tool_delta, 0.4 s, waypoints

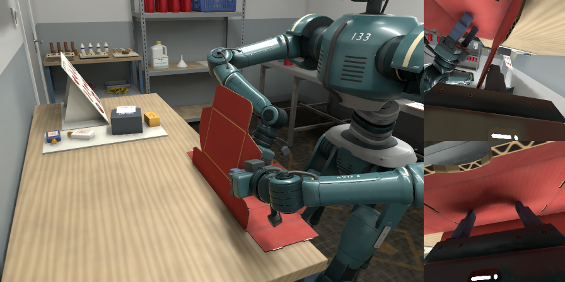R 91 500 857, -43 88 -19, 40 0 -92, 87. L 61 396 710, -39 29 87, -92 -1 -40, 0. Base. Camera 517, 0 40 92, 100 -1 0

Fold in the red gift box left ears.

R505499510501502500501 L517452505501500500500 B500500500
